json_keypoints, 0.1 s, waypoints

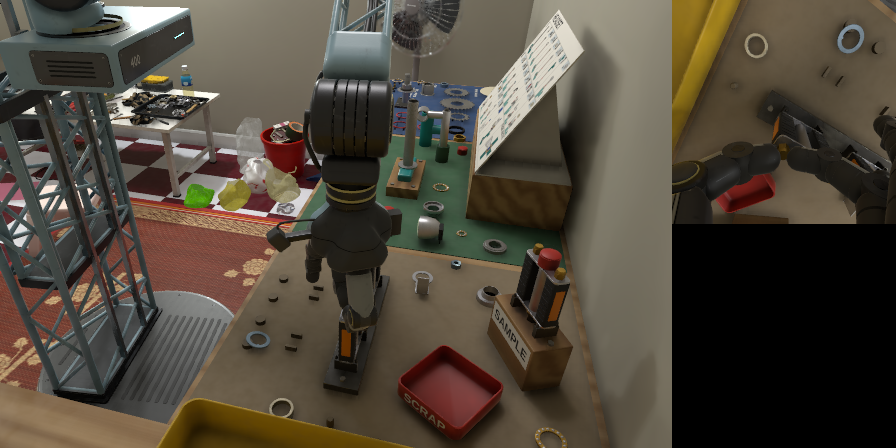R 591 -396 884, 0 0 -100, -35 93 0, 5, tips 0 -16 158, 30 96 175, 0 13 160, -30 106 172. Base. Camera 634 -916 1359, -10 84 -54, 99 12 0
{"arm": {"points": [591.1, -396.3, 1004.3, 595.6, -408.1, 884.3, 586.7, -384.5, 884.3], "thumb": [0.0, -15.6, 158.1], "index": [30.3, 96.4, 175.3], "middle": [0.0, 12.8, 159.8], "ring": [-30.3, 105.6, 171.9]}, "base": [0.0, 0.0, 0.000]}

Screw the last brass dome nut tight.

{"arm": {"points": [591.9, -396.2, 1003.3, 599.3, -407.4, 883.3, 584.6, -385.1, 883.3], "thumb": [0.0, -16.7, 158.2], "index": [30.3, 99.1, 174.3], "middle": [0.0, 13.8, 159.9], "ring": [-30.3, 106.5, 171.4]}, "base": [0.1, 0.0, 0.000]}
